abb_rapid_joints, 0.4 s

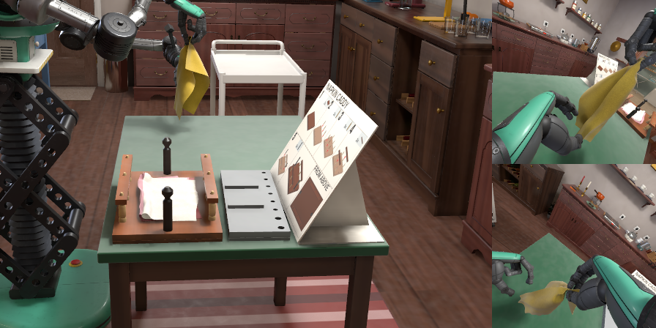R joints 63 12 -59 101 29 -99 60, 472 52 1063, -1 3 -100, 100 7 0, 0, tips 13 35 125, 21 48 121, 4 50 121, -10 38 59, -21 37 55. L joints 17 38 -20 83 106 -57 -7, 458 147 908, -27 -84 -47, -95 30 0, 35, tips 10 -22 124, 21 -71 126, 4 -71 125, -10 -38 58, -21 -37 55. Torso joints 323. Base. Camera 371 -1967 1406, 13 93 -34, 99 -13 3
T_ROB_R: MoveAbsJ [62.9,12.1,-58.7,100.7,29.5,-99.1,60.2], vmax, fine, tool0;
T_ROB_R: g_MoveTo 0.0;
T_ROB_R: Set_thumb [13.3,34.6,125.0];
T_ROB_R: Set_index [20.6,48.5,120.9];
T_ROB_R: Set_middle [4.4,49.9,120.9];
T_ROB_R: Set_ring [-9.8,37.8,58.8];
T_ROB_R: Set_little [-21.2,37.4,54.7];
T_ROB_L: MoveAbsJ [16.7,38.0,-20.0,83.0,106.0,-57.4,-7.0], vmax, fine, tool0;
T_ROB_L: g_MoveTo 34.7;
T_ROB_L: Set_thumb [10.2,-21.6,123.5];
T_ROB_L: Set_index [21.3,-71.4,125.5];
T_ROB_L: Set_middle [4.1,-71.2,125.3];
T_ROB_L: Set_ring [-10.2,-38.1,58.2];
T_ROB_L: Set_little [-21.3,-37.3,54.7];
Set_torso [323.1];
Set_base [0.0,0.0,0.0];

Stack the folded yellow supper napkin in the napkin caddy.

T_ROB_R: Set_thumb [13.7,39.8,124.5];
T_ROB_R: Set_index [20.2,45.2,119.1];
T_ROB_R: Set_middle [5.0,47.9,120.3];
T_ROB_R: Set_ring [-9.9,37.9,58.9];
T_ROB_R: Set_little [-20.6,37.2,55.1];
T_ROB_L: MoveAbsJ [15.7,36.4,-21.4,84.0,104.5,-55.6,-7.1], vmax, fine, tool0;
T_ROB_L: Set_thumb [10.1,-21.7,123.5];
T_ROB_L: Set_index [21.3,-71.4,125.6];
T_ROB_L: Set_middle [4.1,-71.9,125.3];
T_ROB_L: Set_ring [-10.3,-37.7,58.8];
T_ROB_L: Set_little [-20.4,-37.1,55.0];
Set_base [0.1,0.0,0.0];
